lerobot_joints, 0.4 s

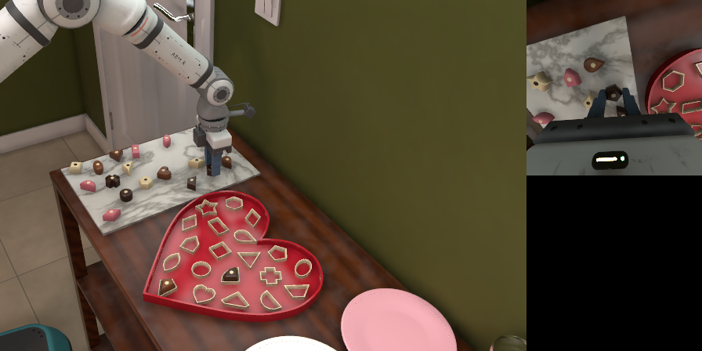R joints -4 49 88 0 43 2, 668 44 824, 0 0 -100, 2 -100 0, 30. Torso joints 482. Base. Camera 270 -938 1657, 38 68 -63, 90 -43 8
{"j1.pos": -4.0, "j2.pos": 48.6, "j3.pos": 87.7, "j4.pos": 0.3, "j5.pos": 43.4, "j6.pos": 2.5, "grip.pos": 27, "t1.pos": 482.4, "forward.pos": 0.0, "left.pos": 0.0, "turn_left.pos": 0.0}

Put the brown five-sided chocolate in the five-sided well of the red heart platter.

{"j1.pos": 1.7, "j2.pos": 46.7, "j3.pos": 86.3, "j4.pos": -0.3, "j5.pos": 46.4, "j6.pos": -8.5, "grip.pos": 25, "t1.pos": 482.3, "forward.pos": -0.1, "left.pos": 0.0, "turn_left.pos": 0.0}
